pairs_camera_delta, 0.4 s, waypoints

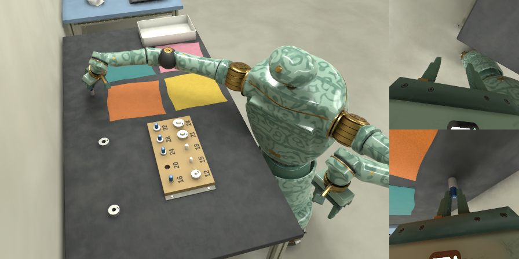R -489 -202 1622, -43 42 80, -52 61 -60, 14. L 396 237 1058, 1 69 72, -50 -62 60, 57. Base. Camera 1078, 0 -69 -72

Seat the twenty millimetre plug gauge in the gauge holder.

R: position x=+0 y=-3 z=-3 rotation rx=+0.0 ry=+0.1 rz=-0.1 grip=-14 | L: position x=+0 y=+1 z=+1 rotation rx=+0.3 ry=+0.0 rz=+0.8 | base forward=+0 left=+0 turn_left=+0.0
